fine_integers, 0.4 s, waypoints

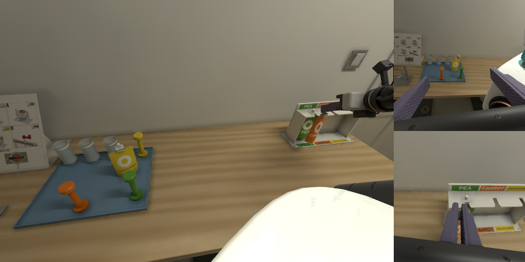R 192 -788 1086, 58 -58 -57, -71 -70 -1, 6. L 149 273 1325, 68 -65 -34, -61 -76 25, 128. Base. Head -43 36. Camera 134 -60 1370, 59 -55 -59, -68 -73 0
19211,-78754,108573,23178,-9715,12152,624,14929,27254,132451,21215,-5443,13393,12800,0,0,0,-7519,6274

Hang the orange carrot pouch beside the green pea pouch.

13042,-90517,104101,21808,-11360,11499,636,14934,27252,132483,21220,-5442,13392,12800,-2,-3,-3,-7514,6272
